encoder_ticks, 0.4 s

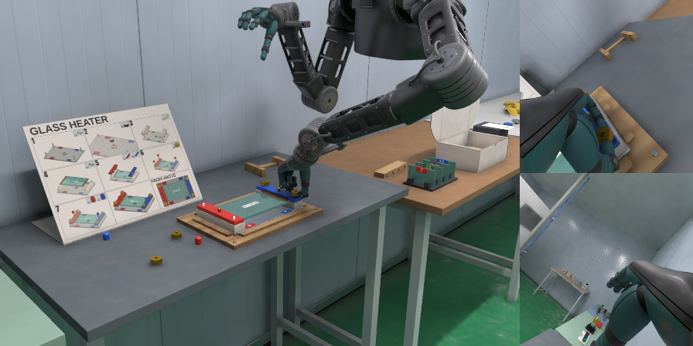R joints 10 6 -27 141 28 -64 -6, 419 42 448, 46 54 -70, 44 54 71, 96, tips 15 -12 123, 21 106 124, 4 106 125, -13 107 122. L joints 33 63 -79 114 65 -30 -25, 346 171 46, 0 0 -100, -33 94 0, 8, tips 18 -31 106, 19 -63 107, 6 -44 64, -10 -41 57. Torso joints 527. Base. Camera 746 1420 546, -22 -92 -31, -97 24 0
2163,2118,1737,3656,2363,1318,1981,96,15,-12,123,21,106,124,4,106,125,-13,107,122,2428,2766,1149,3341,2787,1707,1765,8,18,-31,106,19,-63,107,6,-44,64,-10,-41,57,527,0,0,2048

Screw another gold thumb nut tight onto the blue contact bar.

2164,2119,1738,3655,2364,1318,1981,96,15,-12,123,21,106,124,4,106,125,-13,107,122,2570,2685,1067,3220,3153,1501,1182,0,19,-44,100,20,-51,101,6,-45,63,-11,-43,56,527,0,0,2048
